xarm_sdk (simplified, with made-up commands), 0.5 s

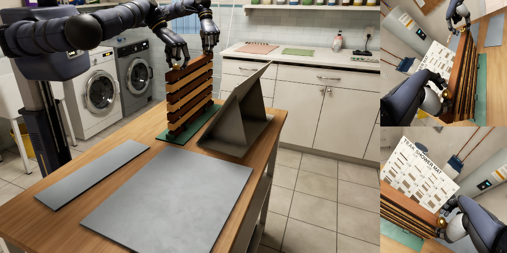R 567 -58 295, 0 -1 -100, 96 -29 0, 35, tips 15 22 124, 24 71 126, 6 72 126, -10 41 64, -22 40 57. L 646 210 295, 0 1 -100, -43 90 1, 35, tips 15 -22 124, 23 -71 125, 6 -71 125, -10 -41 64, -21 -38 58. Base. Camera 788 -1030 550, -16 87 -46, 99 17 -1
right.set_servo_cartesian([567.3, -58.2, 295.4, -179.9, 0.4, 72.9])
right.set_gripper_position(311)
right.move_thumb(15.2, 21.5, 124.3)
right.move_index(24.1, 71.4, 125.5)
right.move_middle(6.3, 72.0, 125.7)
right.move_ring(-10.3, 40.8, 63.8)
right.move_little(-22.1, 39.7, 56.9)
left.set_servo_cartesian([646.2, 210.2, 295.4, 179.6, -0.1, -154.7])
left.set_gripper_position(307)
left.move_thumb(15.1, -21.6, 124.3)
left.move_index(23.3, -71.2, 124.9)
left.move_middle(6.4, -71.3, 125.0)
left.move_ring(-10.1, -41.1, 64.3)
left.move_little(-21.3, -38.2, 57.8)
base.move(0.0, 0.0, 0.0)

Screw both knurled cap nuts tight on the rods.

right.set_servo_cartesian([565.6, -58.8, 297.0, -179.7, 0.1, 123.4])
right.set_gripper_position(309)
right.move_thumb(14.9, 20.9, 124.3)
right.move_index(24.1, 70.7, 125.6)
right.move_middle(6.3, 71.4, 125.8)
right.move_ring(-10.3, 39.9, 65.7)
right.move_little(-21.0, 39.7, 59.1)
left.set_servo_cartesian([644.9, 208.9, 297.2, 179.8, 0.4, -103.3])
left.set_gripper_position(311)
left.move_thumb(14.8, -21.4, 124.3)
left.move_index(23.3, -71.3, 124.9)
left.move_middle(6.4, -71.6, 124.9)
left.move_ring(-10.1, -39.9, 66.0)
left.move_little(-21.4, -38.9, 59.2)
